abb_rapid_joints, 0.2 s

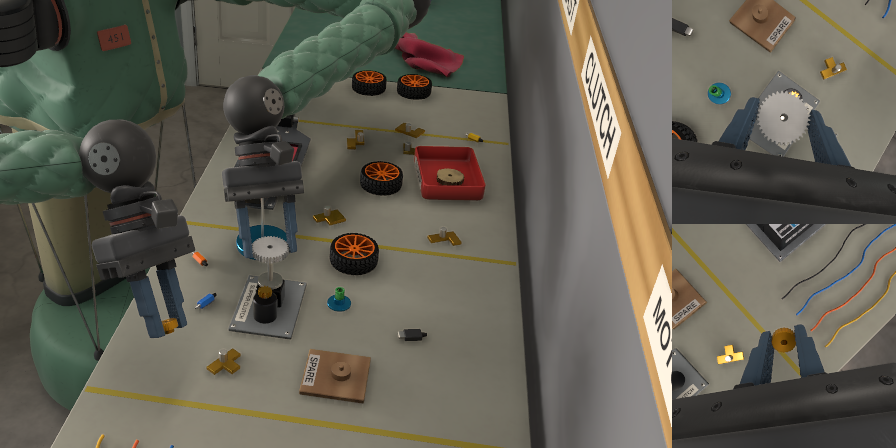R joints 84 68 -72 104 -117 82 -148, 843 -518 990, 52 -18 -84, -2 -98 20, 24. L joints 96 8 -93 93 -111 66 55, 797 -283 949, 45 -33 -83, -59 -81 0, 55. Torso joints 536. Camera 1422 -959 1646, -49 65 -58, 78 62 4
T_ROB_R: MoveAbsJ [83.6,67.9,-72.5,104.1,-117.1,82.1,-147.6], vmax, fine, tool0;
T_ROB_R: g_MoveTo 24.5;
T_ROB_L: MoveAbsJ [96.4,8.3,-92.7,93.0,-111.3,66.2,54.7], vmax, fine, tool0;
T_ROB_L: g_MoveTo 54.5;
Set_torso [536.3];

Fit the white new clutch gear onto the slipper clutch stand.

T_ROB_R: g_MoveTo 19.6;
T_ROB_L: MoveAbsJ [96.1,8.3,-92.9,93.2,-111.7,66.1,54.9], vmax, fine, tool0;
T_ROB_L: g_MoveTo 49.3;
